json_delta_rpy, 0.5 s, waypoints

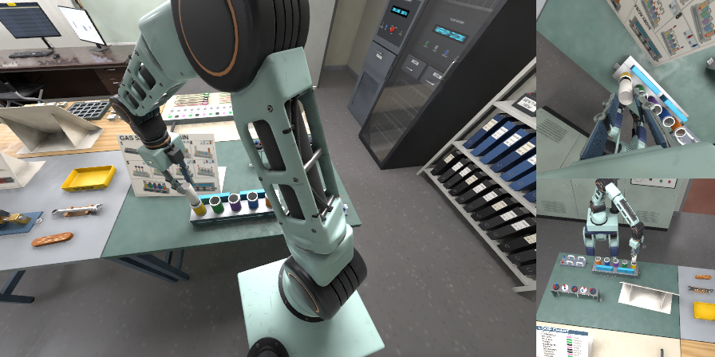R 417 289 265, -2 0 -100, 77 -64 -1, 33. Base. Head -16 52. Camera -8 114 754, 59 -17 -79, -28 -96 0

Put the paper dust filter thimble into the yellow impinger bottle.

{"arm": {"position": {"x": 0.7, "y": 2.5, "z": -12.5}, "rotation": {"roll": 0.4, "pitch": -0.7, "yaw": 0.0}, "grip": 0.13}, "base": {"forward": 0.1, "left": 0.2, "turn_left": 0.0}, "head": {"pan": 0.0, "tilt": -0.1}}
